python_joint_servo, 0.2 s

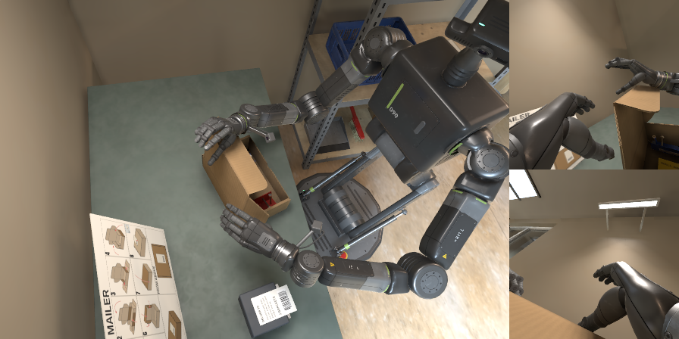R joints 25 8 -4 92 114 -21 -91, 623 -139 1116, 87 47 -14, 14 3 99, 90, tips 15 -6 125, 21 99 126, 4 99 125, -13 99 122, -27 100 105. L joints 56 30 -53 73 -55 35 135, 601 32 1028, 11 -76 -64, -59 47 -66, 84, tips 21 0 126, 21 -99 126, 4 -99 126, -13 -100 121, -28 -99 105. Torso joints 332. Base. Camera 802 310 1960, -28 -37 -88, -89 45 9
right.servo_j([0.438, 0.140, -0.062, 1.611, 1.994, -0.359, -1.596])
right.gripper.move(0.090)
right.move_thumb(0.015, -0.006, 0.125)
right.move_index(0.021, 0.099, 0.126)
right.move_middle(0.004, 0.099, 0.125)
right.move_ring(-0.013, 0.099, 0.122)
right.move_little(-0.027, 0.100, 0.105)
left.servo_j([0.984, 0.530, -0.928, 1.274, -0.960, 0.605, 2.358])
left.gripper.move(0.084)
left.move_thumb(0.021, 0.000, 0.126)
left.move_index(0.021, -0.099, 0.126)
left.move_middle(0.004, -0.099, 0.126)
left.move_ring(-0.013, -0.100, 0.121)
left.move_little(-0.028, -0.099, 0.105)
torso.move(0.332)
base.move(0.000, 0.000, 0.000)

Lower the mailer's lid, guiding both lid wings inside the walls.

right.servo_j([0.490, 0.412, -0.167, 1.672, 1.968, -0.281, -1.267])
right.move_ring(-0.013, 0.100, 0.122)
left.servo_j([0.983, 0.528, -0.927, 1.270, -0.960, 0.604, 2.354])
left.gripper.move(0.089)
left.move_thumb(0.015, 0.005, 0.125)
left.move_little(-0.027, -0.099, 0.105)
